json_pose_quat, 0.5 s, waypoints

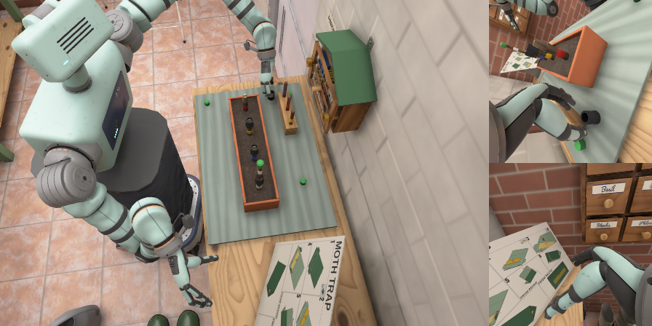R 430 -411 1045, 75 -2 -66, -4 -100 -2, 81, tips 13 -10 103, 18 89 104, 3 90 105. L 530 292 869, 32 3 -95, 5 100 5, 41, tips 12 -13 104, 20 -66 105, 5 -66 105. Base. Camera 531 -505 1857, -6 44 -90, 99 10 -2
{"right": {"position": [0.430, -0.411, 1.045], "rotation": [0.002, -0.912, 0.023, -0.410], "gripper": 0.081, "thumb": [0.013, -0.010, 0.103], "index": [0.018, 0.089, 0.104], "middle": [0.003, 0.090, 0.105]}, "left": {"position": [0.530, 0.292, 0.869], "rotation": [0.161, 0.030, 0.986, 0.021], "gripper": 0.041, "thumb": [0.012, -0.013, 0.104], "index": [0.020, -0.066, 0.105], "middle": [0.005, -0.066, 0.105]}, "base": [0.000, 0.000, 0.000]}

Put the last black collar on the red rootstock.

{"right": {"position": [0.430, -0.412, 1.043], "rotation": [0.003, -0.909, 0.024, -0.416]}, "left": {"position": [0.530, 0.294, 0.859], "rotation": [0.162, 0.029, 0.986, 0.023], "gripper": 0.042, "thumb": [0.012, -0.012, 0.104], "index": [0.020, -0.066, 0.106], "middle": [0.005, -0.067, 0.105]}}
